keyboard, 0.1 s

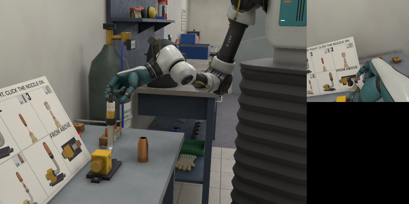R -112 227 1028, -38 64 -66, -86 0 50, 27, tips 15 17 124, 15 76 125, 6 44 74, -10 40 66, -21 39 60. Base. Camera 1256, 0 23 97, 100 -2 0

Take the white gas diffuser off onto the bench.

> a3 f5 s4 x1
